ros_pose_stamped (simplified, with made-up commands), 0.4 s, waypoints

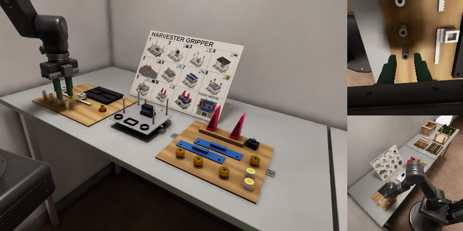R 469 100 60, 0 -1 -100, 98 -22 0, 30. Base. Camera -116 -477 399, 85 24 -47, 31 -95 7
pose: {position: {x: 0.4690, y: 0.1004, z: 0.0601}, orientation: {x: 0.781, y: 0.624, z: -0.003, w: 0.001}}
gripper: {position: 0.0304}
base: {forward: 0.0000, left: 0.0000, turn_left: 0.000}

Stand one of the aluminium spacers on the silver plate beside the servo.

pose: {position: {x: 0.4699, y: 0.0992, z: 0.0309}, orientation: {x: 0.781, y: 0.624, z: -0.002, w: 0.001}}
base: {forward: 0.0001, left: 0.0000, turn_left: 0.000}
